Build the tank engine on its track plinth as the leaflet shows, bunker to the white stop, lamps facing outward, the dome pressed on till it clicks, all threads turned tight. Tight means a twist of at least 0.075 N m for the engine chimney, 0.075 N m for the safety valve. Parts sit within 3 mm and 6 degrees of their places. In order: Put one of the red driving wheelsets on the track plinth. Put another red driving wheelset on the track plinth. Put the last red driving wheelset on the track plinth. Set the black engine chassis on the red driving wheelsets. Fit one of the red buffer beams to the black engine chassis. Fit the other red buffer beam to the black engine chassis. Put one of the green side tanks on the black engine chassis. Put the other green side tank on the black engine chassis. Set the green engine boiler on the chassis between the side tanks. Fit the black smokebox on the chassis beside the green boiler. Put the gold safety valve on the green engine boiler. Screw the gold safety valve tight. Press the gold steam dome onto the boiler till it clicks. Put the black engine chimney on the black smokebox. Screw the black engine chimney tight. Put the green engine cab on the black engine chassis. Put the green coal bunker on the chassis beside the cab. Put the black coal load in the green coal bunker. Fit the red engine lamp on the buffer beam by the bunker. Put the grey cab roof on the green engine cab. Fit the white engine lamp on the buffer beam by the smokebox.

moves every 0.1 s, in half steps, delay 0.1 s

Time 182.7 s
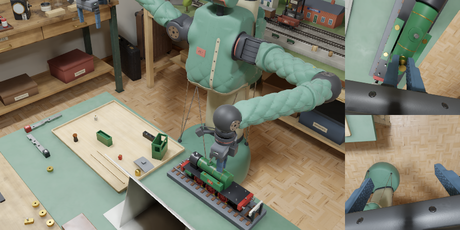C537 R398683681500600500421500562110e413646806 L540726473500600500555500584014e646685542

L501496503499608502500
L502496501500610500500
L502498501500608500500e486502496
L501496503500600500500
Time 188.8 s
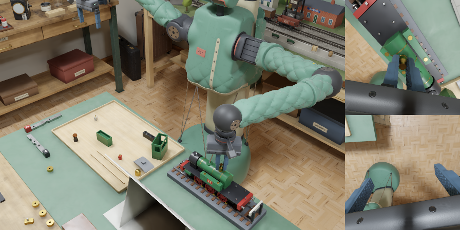C537 R398683681500600500421500562110e413646806 L540726473500600500402500520014e646681543

L501498503499608502500
L502498501499610502500e489508495
L502498501500608500500
L502498501500608500500
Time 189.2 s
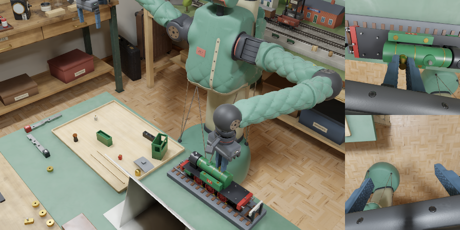C537 R398683681500600500421500562110e413646806 L540726473500600500448500586014e646683543

L501498503500606500500
L501498503500610500500e487508494
L501498503500606500500
L501498503500596500500
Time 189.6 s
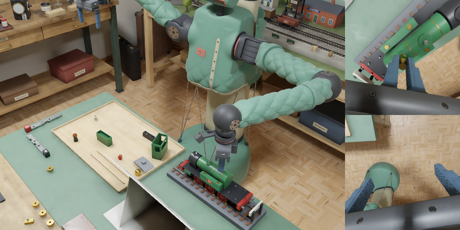C537 R398683681500600500421500562110e413646806 L540726473500600500527500596014e646684542

L501498503500582500500
L502498501500556500500e486502496
L502498501500538500500
L501498503500534500500
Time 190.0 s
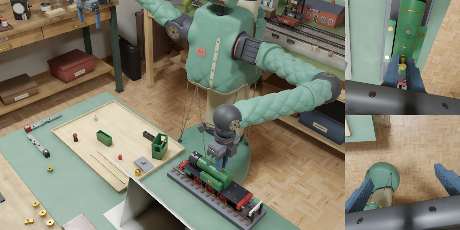C537 R398683681500600500421500562110e413646806 L540726473500600500574500567014e646686542

L501498503500532500500
L502498501500532500500
L502498501500532500500
L501498503500532500500
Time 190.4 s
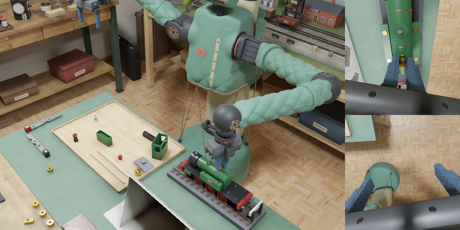C537 R398683681500600500421500562110e413646806 L540726473500600500589500546014e646686542

L501498503500526500500
L501498503500514500500
hold
hold
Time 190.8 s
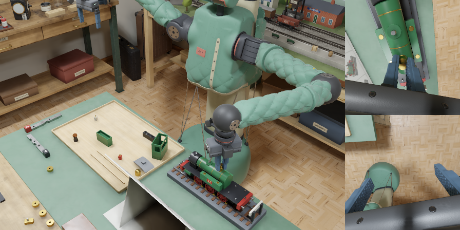C537 R398683681500600500421500562110e413646806 L540726473500600500596500527014e645687542

L502498501500512500500
L502498501500524500500
L503498503500528500500e488498497
L503498503500528500500
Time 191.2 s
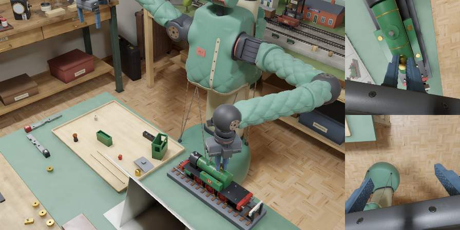C537 R398683681500600500421500562110e413646806 L540726473500600500598500518014e645687542

L501498503500528500500
L502498501500528500500
L502498501500528500500
L501498503500528500500
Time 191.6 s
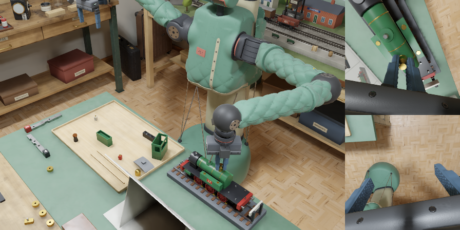C537 R398683681500600500421500562110e413646806 L540726473500600500600500500014e645687542

L501498503500528500500
L501498503500526500500
L504498502500518500500
hold
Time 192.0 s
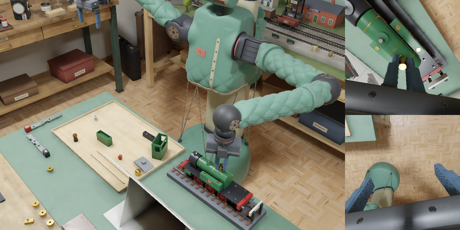C537 R398683681500600500421500562110e413646806 L540726473500600500597500477014e645687542

L502498501500500500500
L501498503502496501500
hold
L501498503500498500513
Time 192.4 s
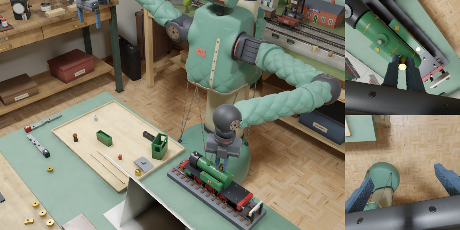C537 R398683681500600500421500562110e413646806 L540726473500600500597500475014e645688542

hold
hold
hold
hold
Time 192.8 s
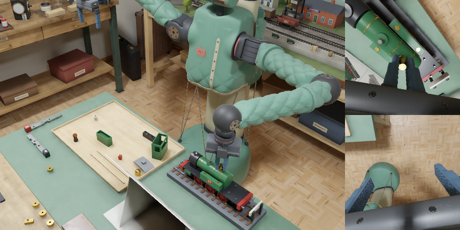C537 R398683681500600500421500562110e413646806 L540726473500600500597500476014e645688542

hold
hold
hold
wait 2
L501478503
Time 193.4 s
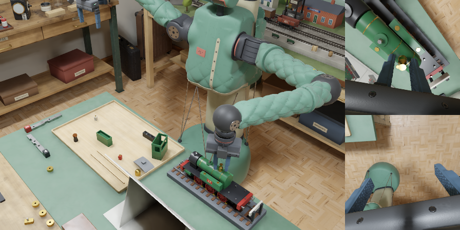C537 R398683681500600500421500562110e413646806 L540726473500600500597500476027e645688542

L496460505500502500500
L473452512499506502500e465476495
L449456521500510500500
L420476530498516499500
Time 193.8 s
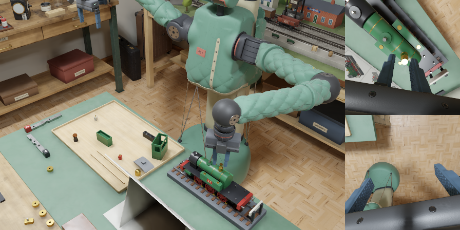C537 R398683681500600500421500562110e413646806 L538720474499600500597501474027e643685542

L399498538500522500500
L389516542500524500500
L391526542500524500500e407502486
L393534541500524500500e408504489
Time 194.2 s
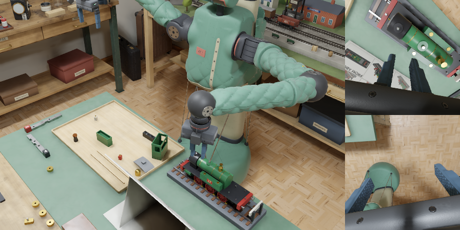C537 R398683681500600500421500562110e413646806 L517719481500600500592500460027e629683539

L393538541499524502500e406510490
L396544540499524502500
L397550539499524502500
L397552537500522500500
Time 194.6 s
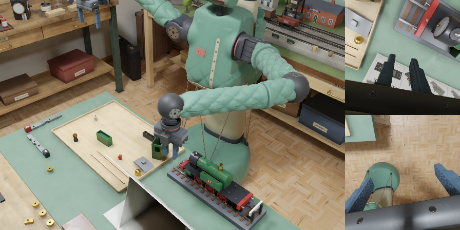C537 R398683681500600500421500562110e413646806 L494728490500600500583500444027e611684538

L402556537500520500500
L415556532499518502500
L428556529499516502500e423528504
L452546518499512502500e441522504
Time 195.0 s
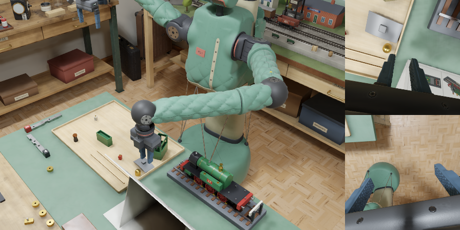C537 R397683681500600500421500562110e413646806 L472740498500600500573500432027e593689537

L473532512
L493518506499502502500
hold
hold
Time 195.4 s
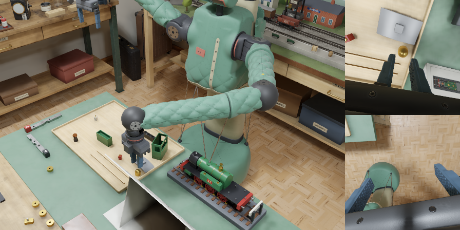C537 R398683681500600500421500562110e413646806 L465748501500600500569500428027e587692538

hold
hold
hold
L503498499
L503498497
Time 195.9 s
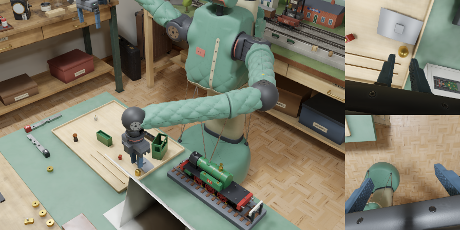C537 R397683681500600500421500562110e413646806 L465748501500600500569500428027e587692538

hold
hold
hold
L504512502
L504528502
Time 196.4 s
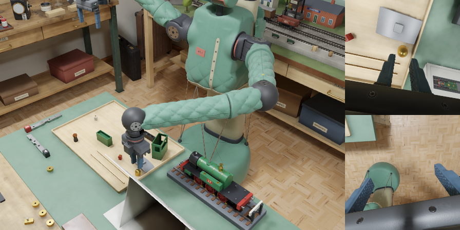C537 R398683681500600500421500562110e413646806 L465748500500600500569500428027e587692538

L504542500501500498500
L503544499
L502536501
L504524502499500502473
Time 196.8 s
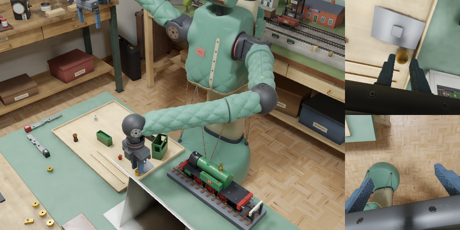C537 R398683681500600500421500562110e413646806 L465757500500600500569500428027e586696537

L504512502
hold
hold
hold
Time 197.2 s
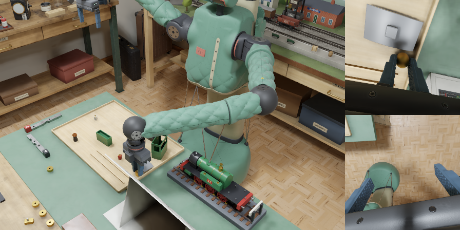C537 R398683681500600500421500562110e413645806 L465758500500600499569499428022e587697537

hold
hold
L504492502
L511470501
L534436493502496501500
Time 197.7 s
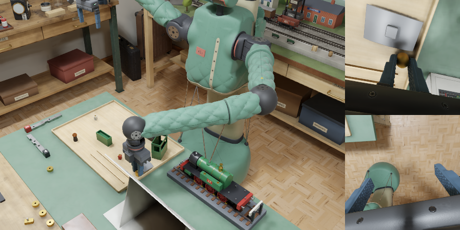C537 R397683681500600500421500562110e413645805 L465758500500600499569499428022e587697537

L561410486500492500500
L584404479500490500500e559462501
L597412476502490501500e565464501
L603420472502488501500
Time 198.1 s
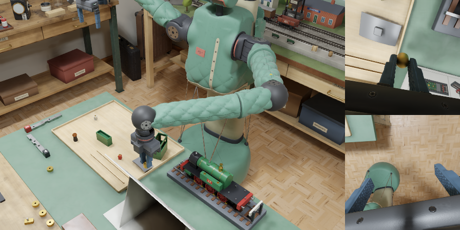C537 R398683681500600500421500562110e413646806 L476743497500600500573500431022e598690537

L604428470501488498500
L608432470501488498500
L613434470501486498500
L614442471500486500500
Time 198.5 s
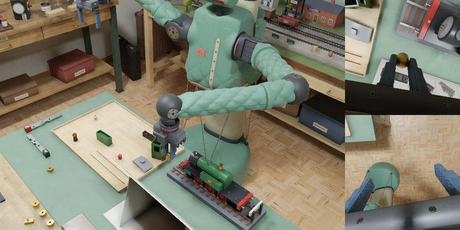C537 R397683681500600500421500562110e413646806 L499727491500600500579500438022e616684538

L614450471500486500500e572494511
L610470471502486501500e565494512
L592488476502490501500e553506509
L565510483501494498500e533516504
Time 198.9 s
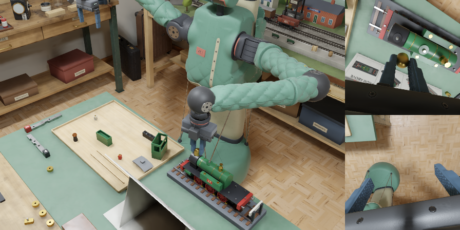C537 R398683681500600500421500562110e413646806 L523717484499600501585501447022e635682540

L535522492499496497500
L512518499
hold
hold
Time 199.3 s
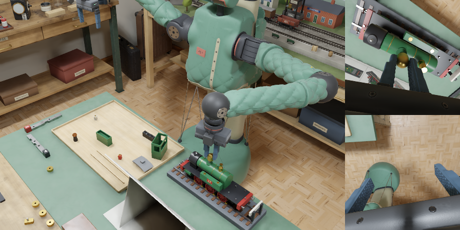C537 R398683681500600500421500562110e413646806 L532720481500600500586500450022e642685541

hold
hold
hold
L499498502
hold
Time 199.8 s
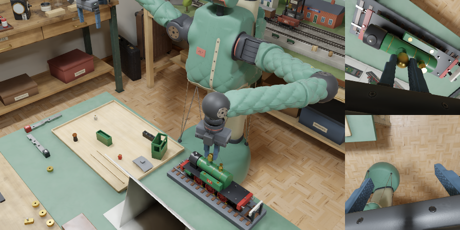C537 R398683681500600500421500562110e413646806 L532720481500600500586500450022e642685541

hold
hold
L501500503
L501504503
L501508503
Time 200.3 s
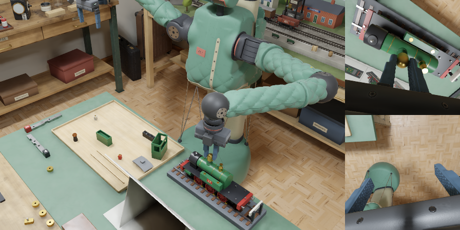C537 R398683681500600500421500562110e413646806 L532721482500600500586500450022e642685541

L501508503
L501508503
L499508502
L499508502499502502500
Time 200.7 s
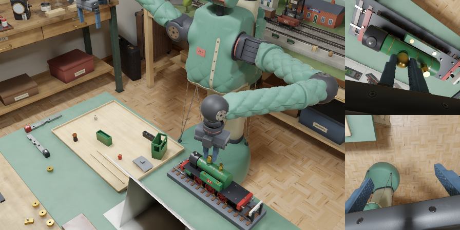C537 R398683681500600500421500562110e413646806 L531723482500600500586500450022e642686541

L501508503
L503508503
L502512501
L502514501
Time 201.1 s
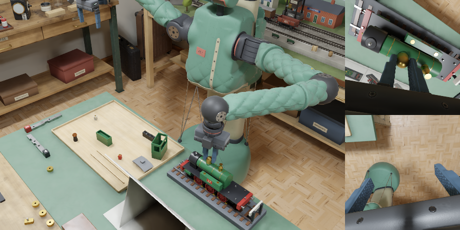C537 R398683681500600500421500562110e413646806 L531725482499600500586501449022e643687541

hold
hold
L502508501
L502502501
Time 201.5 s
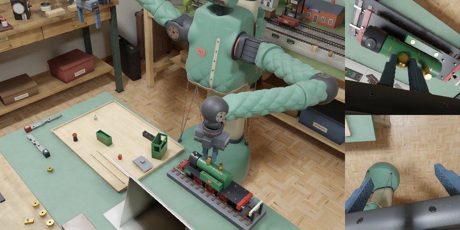C537 R398683681500600500421500562110e413646805 L531725482499600500586500449022e642687541

L502498501
hold
hold
L504498502
L504498500
